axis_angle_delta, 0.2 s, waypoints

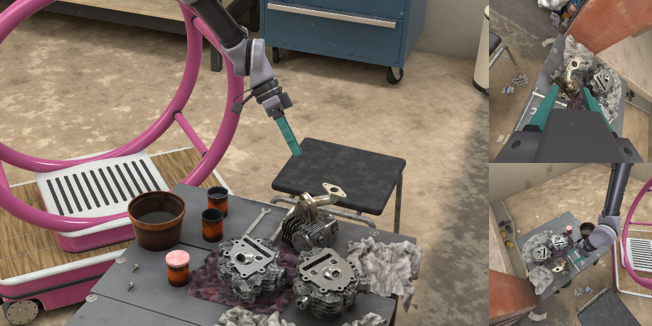R 313 -676 214, 25 -58 -78, -45 -78 43, 48. Camera -450 -2122 1232, 34 77 -54, 92 -40 0

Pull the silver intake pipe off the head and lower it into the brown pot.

position: 0.6 -0.2 -0.6; rotation: -0.95 -0.27 -0.15 0.4
